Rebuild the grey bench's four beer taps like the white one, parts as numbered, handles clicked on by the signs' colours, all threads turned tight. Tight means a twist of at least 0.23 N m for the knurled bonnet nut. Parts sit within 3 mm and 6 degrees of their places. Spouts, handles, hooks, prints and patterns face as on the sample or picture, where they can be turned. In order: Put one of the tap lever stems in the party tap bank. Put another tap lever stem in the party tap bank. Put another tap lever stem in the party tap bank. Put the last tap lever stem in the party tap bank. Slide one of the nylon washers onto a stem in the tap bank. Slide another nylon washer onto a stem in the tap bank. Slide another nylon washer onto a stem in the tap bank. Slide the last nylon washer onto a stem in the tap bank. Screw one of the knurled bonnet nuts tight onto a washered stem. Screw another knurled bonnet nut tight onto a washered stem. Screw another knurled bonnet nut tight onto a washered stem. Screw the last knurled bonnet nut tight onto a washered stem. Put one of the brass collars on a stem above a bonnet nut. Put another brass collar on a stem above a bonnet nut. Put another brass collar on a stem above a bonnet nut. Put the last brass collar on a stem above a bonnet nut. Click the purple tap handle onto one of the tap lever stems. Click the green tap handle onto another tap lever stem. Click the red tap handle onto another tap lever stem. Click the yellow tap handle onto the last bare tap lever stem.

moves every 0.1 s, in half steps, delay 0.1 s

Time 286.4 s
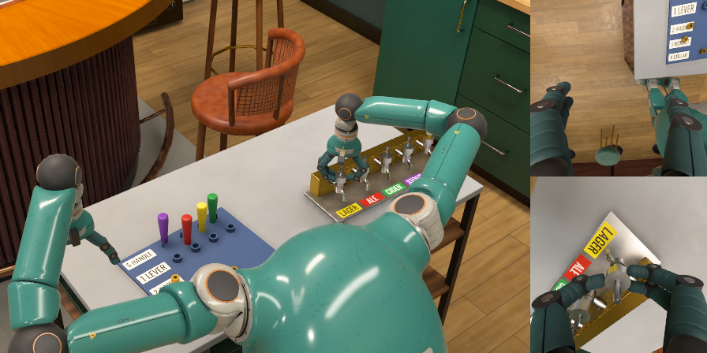C539 R563816641501600501401501516027t500475630i512519631m488519631e626745603 L420761497500600501587500549126t500575645i512426647m488426647e421738430

R500504500498464500500t500496500i500506500m500506500
R500502500498434500500t500499499
R500500500500406500500i500503499m500503499e500498500
R500500498500394500500i500501499
R500500498500390500500t500501500
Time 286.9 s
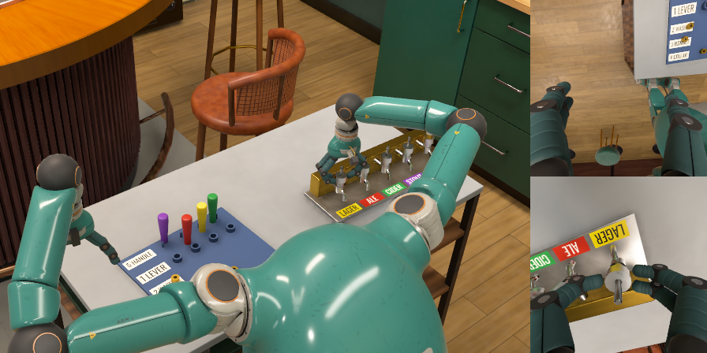C539 R563816641500600500413500450035t500473629i512525631m488525631e626745603 L420761497500600501587499549126t500575645i512426647m488426647e421738430

R500502500500390498500
R500500500502392500500
R500500500500392500500e500496500
R502498500500390500500
R500500500502390500500
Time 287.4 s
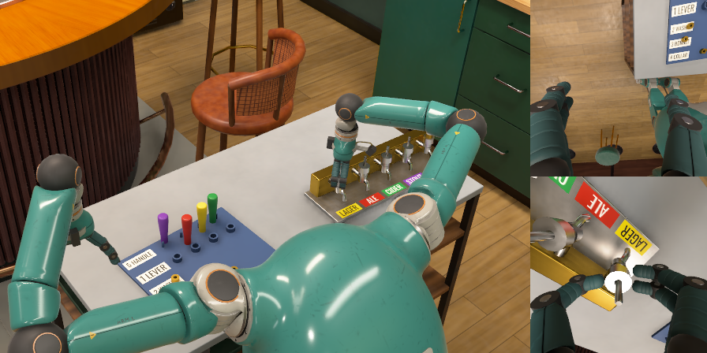C539 R563816641500600500498500400035t500473629i512525630m488525630e626746604 L420761497500600501587500549126t500575645i512426647m488426647e421738430

R500502500502390500500
R500500500500392498500
R500498500500392498500
R500500500500392500500e500498500
R500500500500390500500
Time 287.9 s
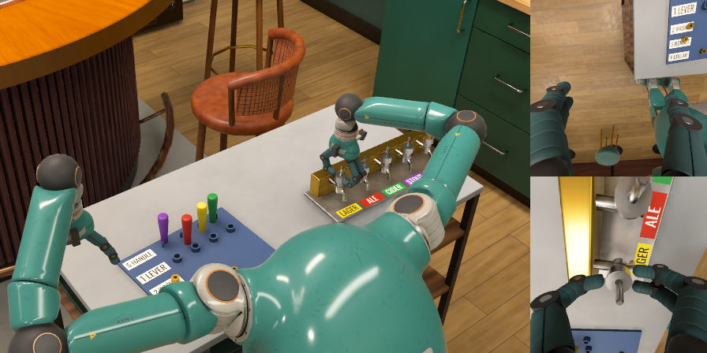C539 R563816641501600500585500447035t500473629i512525630m488525630e627747604 L420761497500600501587499549126t500575645i512426647m488426647e421738430

R500500500500390500500
R500500500500390500500
R500500500500392500500
R500500500500392500500e500496500
R500500500500392500500
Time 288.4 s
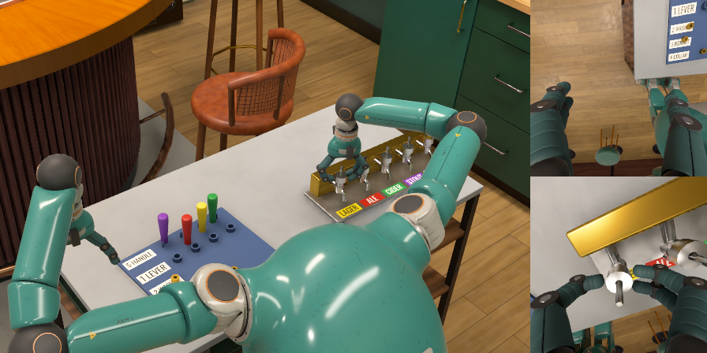C539 R563816641501600500593499536035t500473629i512525630m488525630e627748604 L420761497500600501587500549126t500575645i512426647m488426647e421738430

R500498500500390500500
R500500500502390500500
R500502500502390500500
R500500500500392500500
R500500500500392498500t500504500i500496500m500496500e500500500
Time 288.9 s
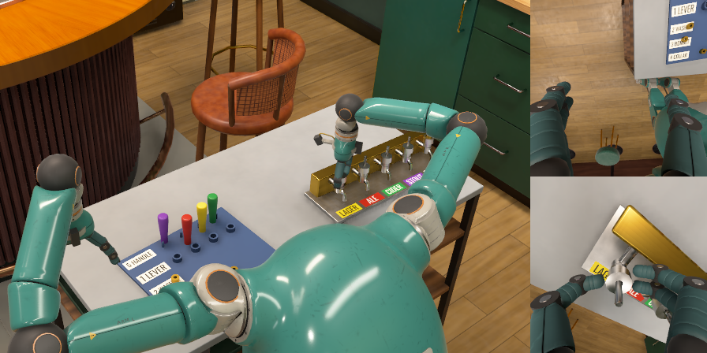C539 R563816641500600501507499600035t500473629i512525630m488525630e627748604 L420761497500600501587500549126t500575645i512426647m488426647e421738430

R500500500500390498500t500505500i500495500m500495500
R500500500500394500500i500495500
R500502500500410500500t500498500i500495500m500495500
R500498502500430500500i500495500m500495500e500498500
R500500502500460500500i500495500m500501500
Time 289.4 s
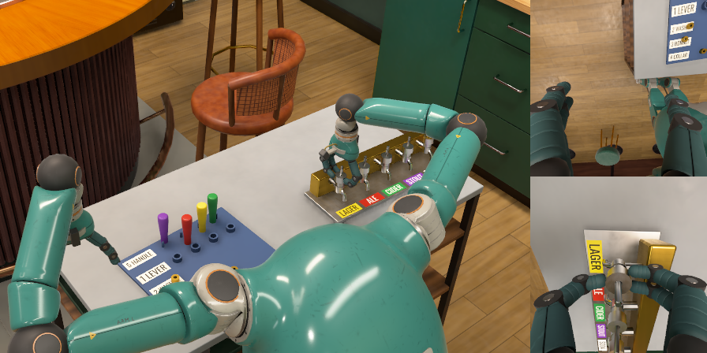C539 R563816641500600500427500569027t500475630i512519631m488519631e627748604 L420761497500600501587500549126t500575645i512426647m488426647e421738430

Rt500501500i500499500m500499500
Rt500504499i500499499m500499499
R502500498500502500500i500499499m500497499
R500500500500516500500m500498499
R500500500500534500500i500497499
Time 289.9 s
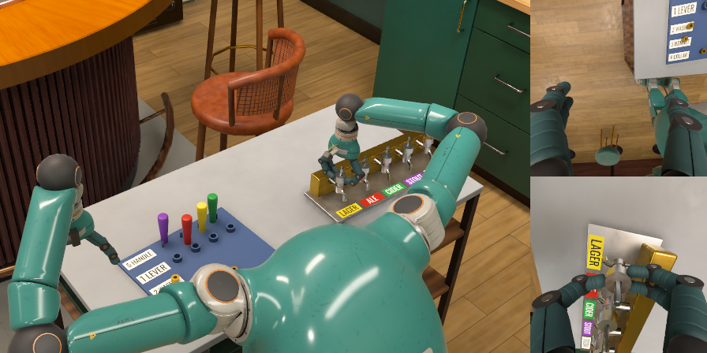C539 R563816641500600501425500566026t500476629i512518631m488519630e627748604 L420761497500600501587500549126t500575645i512426647m488426647e421738430

R500500500500566500500t500503499m500497499
R500500500500594500500
R500500500500608500500t500504499i500495499m500496499e498492500
R500498500500610500500
R500500500500610502500
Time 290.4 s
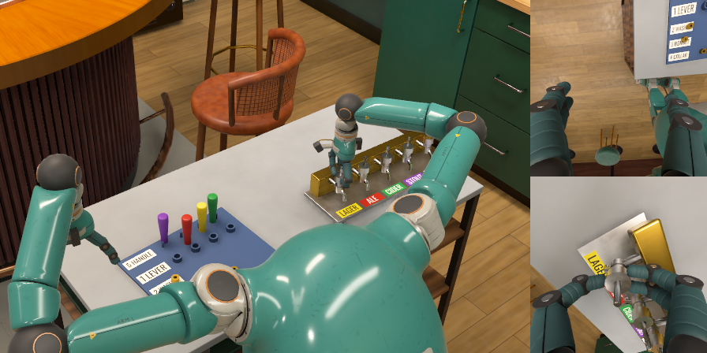C539 R563816642501600501502499600025t500476630i512518631m488518631e627747604 L420761497500600501587499549126t500575645i512426647m488426647e421738430

R500500498500610502500
R500500498498608500500
R498500498498610500500t500504498i500495497m500496498
R498500498500610500500t500505498m500495498e498492500
R498500498500608500500
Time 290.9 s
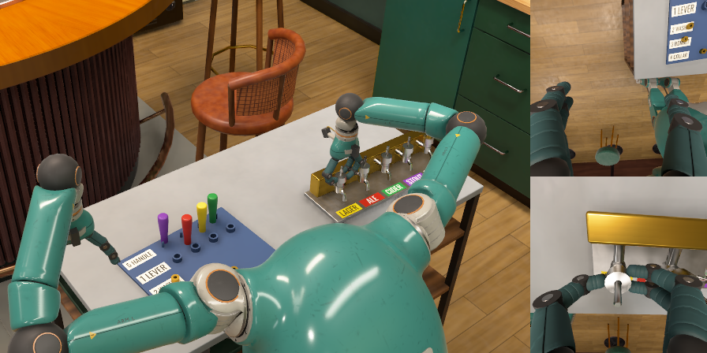C539 R564816642501600500587499550025t500477630i512518631m488518631e627747604 L420761497500600501587500549126t500575645i512426647m488426647e421738430

R498500498500610502500t500506498i500494497
R498500498500610502500
R498498500500610500500
R498498500500610500500
R498498500500610500500e500496500
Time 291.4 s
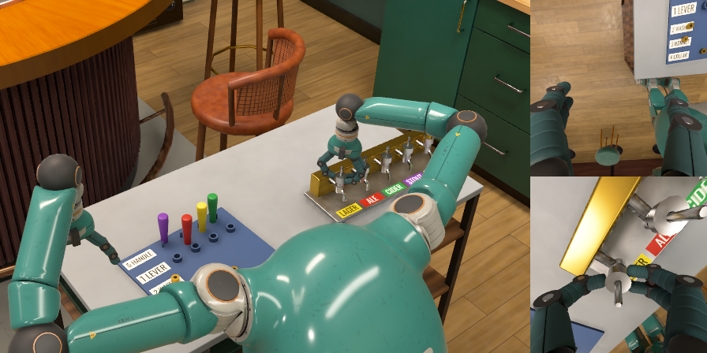C539 R564816641501600500587499451024t500477630i512518631m488518631e627747604 L420761497500600501587500549126t500575645i512426647m488426647e421738430

R498498500500608502500
R498498500500610502500
R498498500500610500500
R498498500500610500500e494492502
R498498500500610500500
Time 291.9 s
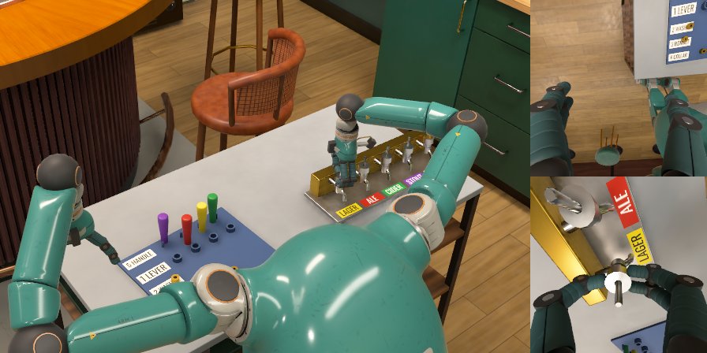C539 R564816641501600500513500401024t500477630i512518631m488518631e627747603 L420761497500600501587500550126t500575645i512426647m488426647e421738430

R498498502500608500500
R498500502500610500500
R498498502500610500500
R498498502500610500500
R498498502500610500500e500492500
